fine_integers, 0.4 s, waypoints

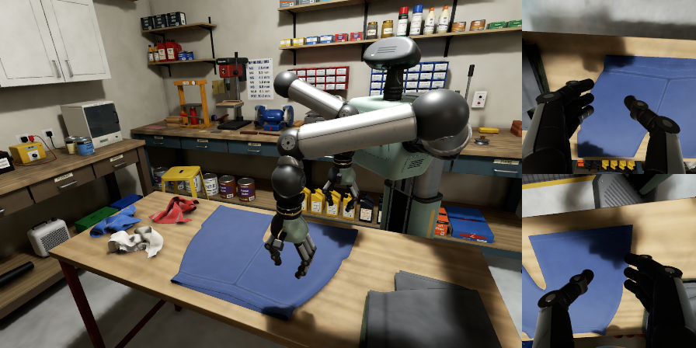R 297 70 984, -1 0 -100, -71 71 0, 45, tips 0 -32 145, 23 30 146, 0 30 146, -23 30 146. L 599 292 987, 0 -1 -100, 70 -71 1, 45, tips 0 32 145, 23 -30 147, 0 -30 147, -23 -30 147. Base. Camera 830 807 1463, -29 -88 -37, -94 33 -5
29654,6996,98351,12037,-28945,-13,4496,0,-3249,14485,2303,3017,14637,0,3017,14637,-2303,3017,14637,59923,29206,98687,28998,11906,13,4494,0,3225,14481,2303,-3039,14672,0,-3039,14672,-2303,-3039,14672,0,0,0

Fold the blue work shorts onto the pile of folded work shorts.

25970,7598,89828,12425,-28794,-88,4521,0,-3241,14493,2303,3072,14621,0,3072,14621,-2303,3072,14621,62801,28707,90149,28870,12248,-103,4490,0,3216,14490,2303,-2988,14676,0,-2988,14676,-2303,-2988,14676,14,-102,8
